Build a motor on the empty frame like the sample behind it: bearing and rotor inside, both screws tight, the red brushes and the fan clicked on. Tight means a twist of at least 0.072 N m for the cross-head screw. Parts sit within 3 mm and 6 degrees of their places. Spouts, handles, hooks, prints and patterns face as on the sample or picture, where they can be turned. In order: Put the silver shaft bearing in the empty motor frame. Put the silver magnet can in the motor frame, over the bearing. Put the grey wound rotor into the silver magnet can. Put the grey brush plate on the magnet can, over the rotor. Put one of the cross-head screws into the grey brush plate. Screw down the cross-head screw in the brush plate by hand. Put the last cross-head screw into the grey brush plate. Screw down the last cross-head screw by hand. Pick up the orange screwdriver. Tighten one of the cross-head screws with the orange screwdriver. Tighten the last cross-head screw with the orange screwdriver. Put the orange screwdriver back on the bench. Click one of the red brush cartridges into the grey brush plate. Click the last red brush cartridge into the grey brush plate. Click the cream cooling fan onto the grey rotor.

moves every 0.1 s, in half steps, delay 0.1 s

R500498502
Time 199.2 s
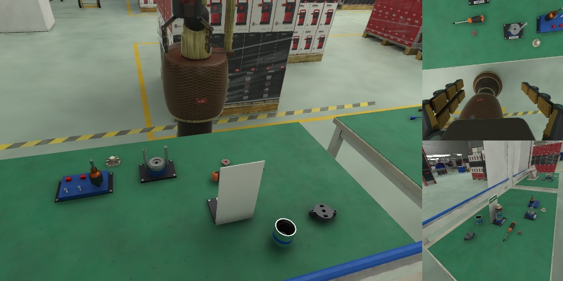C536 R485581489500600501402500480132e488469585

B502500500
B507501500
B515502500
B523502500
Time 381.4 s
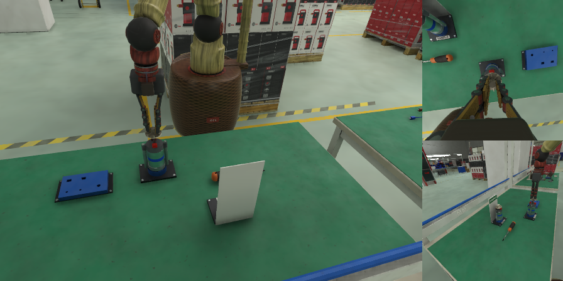C536 R461621428500600501401500485015e486485507

R500498502
hold
hold
hold
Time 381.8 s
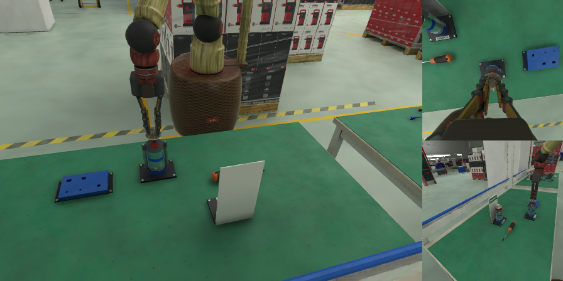C536 R461621428500600501401500485015e485486506

R502502502
R502506502500502500500
R502510502
R500510502
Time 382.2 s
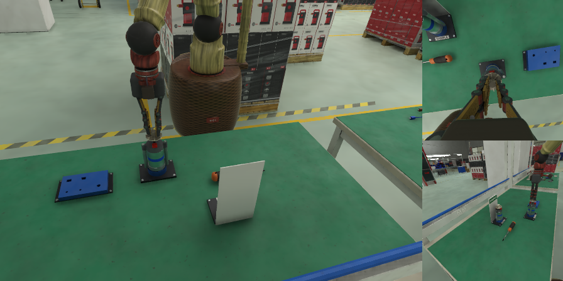C536 R461623428500600501401500486015e485486506

R502512504
R502514504
R502516502
R502516502
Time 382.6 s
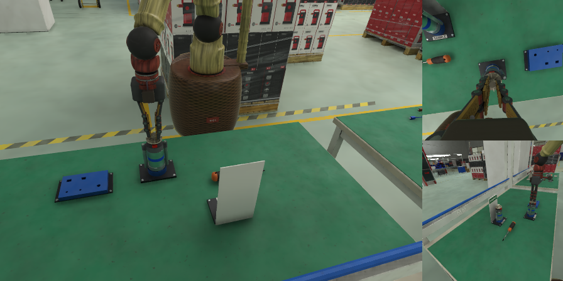C536 R460626428500600501401500486015e485488504

R502524504
R502530504
R502532504
hold
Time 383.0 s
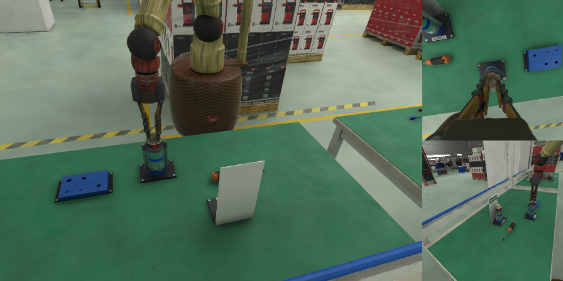C536 R460626428500600500401500486015e484488503

hold
hold
hold
R502510504
R502498504
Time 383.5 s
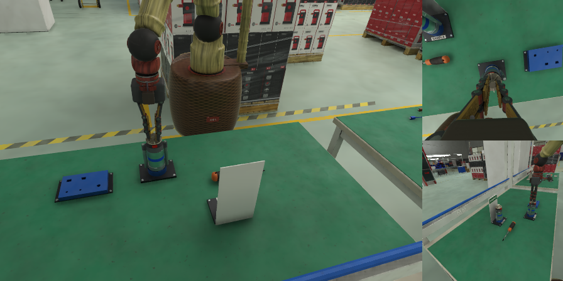C536 R460626428500600500401500486015e484488503

R502494504
hold
hold
R502496504498500500513
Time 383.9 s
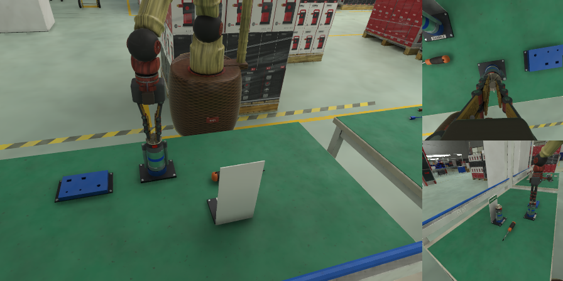C536 R460626428500600501401500486015e485488504

hold
R502498502
hold
hold
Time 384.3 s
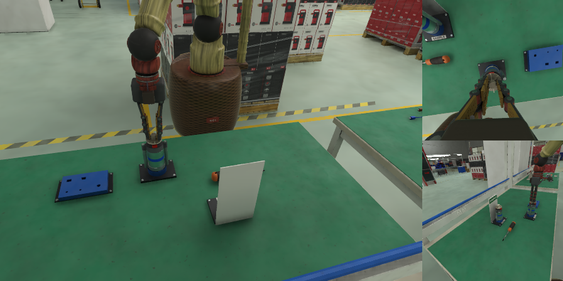C536 R460626428500600500401500486028e485488504

hold
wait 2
R502480504
R504460506
R505434512
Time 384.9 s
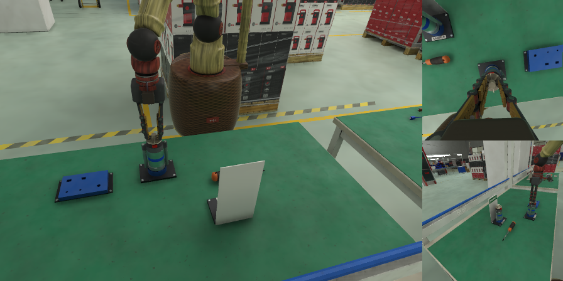C536 R460625428500600500401500486028e485486506

R508424525500500500532
R513422541
R518434554
R516452549
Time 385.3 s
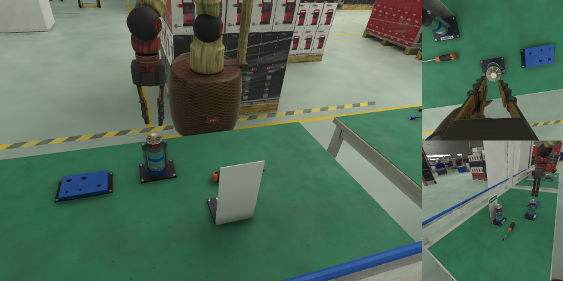C536 R462612432500600500401500486028e488481514

R513468539
R506484521
hold
hold
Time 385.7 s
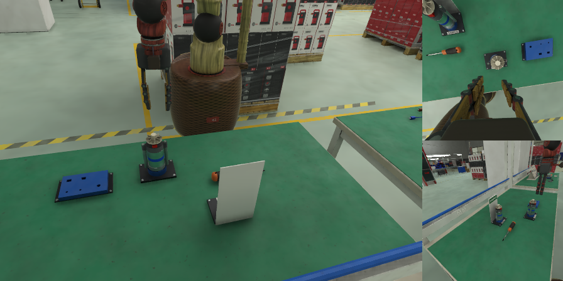C536 R464605440500600500401500486050e491476523

hold
R502496504
hold
hold
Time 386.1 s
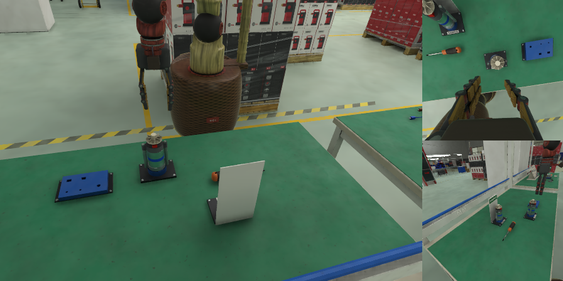C536 R464605440500600500401500486060e491476523

hold
hold
hold
hold
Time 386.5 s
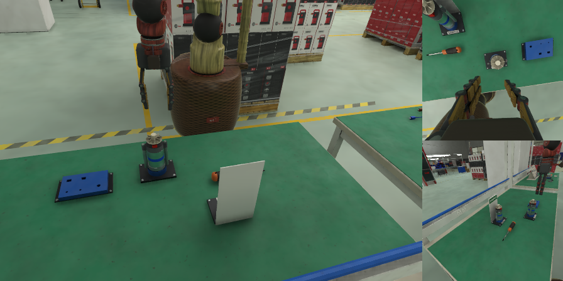C536 R464605440500600500401500486060e491477523

hold
hold
hold
hold
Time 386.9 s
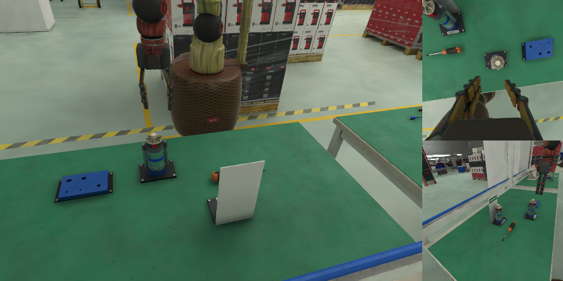C536 R464605440500600500401500486060e491477523

done
